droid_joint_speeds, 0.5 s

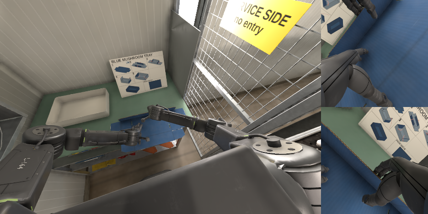R joints 31 25 -61 93 5 -66 60, 515 -74 60, 5 -1 -100, 100 4 5, 47, tips 13 11 105, 18 70 105, 4 69 105, -11 68 102, -23 70 92. L joints 64 21 -121 97 19 -57 99, 411 33 3, -10 3 -99, -97 23 11, 81, tips 13 12 103, 22 -116 86, 3 -129 85, -8 -115 89, -31 -101 75. Torso joints 901. Base. Camera 117 -21 702, 56 -17 -81, -29 -96 0

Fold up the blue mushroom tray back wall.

[0.26, 0.23, -0.06, 0.14, 0.53, 0.24, -0.50, 0.48, 0.000, 0.000, 0.000, 0.000, -0.003, 0.000, 0.000, 0.000, 0.000, 0.000, 0.003, 0.000, 0.000, 0.000, 0.000, 0.03, 0.02, 0.01, 0.05, 0.02, -0.03, -0.01, 0.00, 0.000, 0.000, 0.000, 0.000, 0.000, 0.000, 0.000, 0.000, 0.000, 0.000, 0.000, 0.000, 0.000, 0.000, 0.000, 0.000, 0.000, 0.000, 0.000]
